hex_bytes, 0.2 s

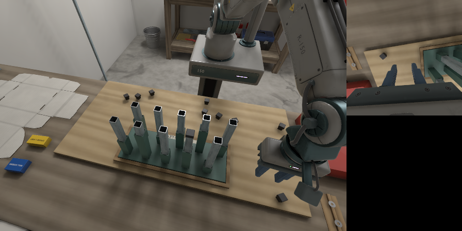R 238 414 145, 0 100 1, -95 -1 31, 36. Base. Camera 559, -1 77 63, 100 1 0

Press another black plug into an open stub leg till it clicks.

8466009FF81C7FC462AC9800800800
